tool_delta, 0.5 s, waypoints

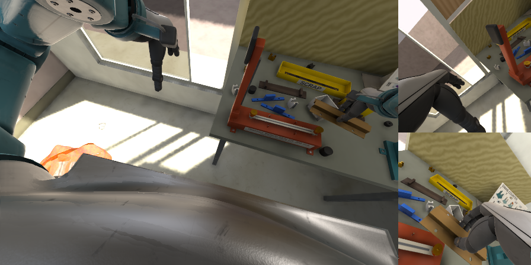R 461 407 259, 0 100 0, 62 0 79, 20, tips 15 28 124, 24 63 125, 6 64 125. L -77 252 292, 0 100 0, -24 0 -97, 96, tips 15 12 123, 21 -106 124, 4 -106 125. Base. Camera 1359, 0 90 43, 100 0 0

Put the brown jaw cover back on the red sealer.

R602443530501500475485t501507499i499497499m500498500
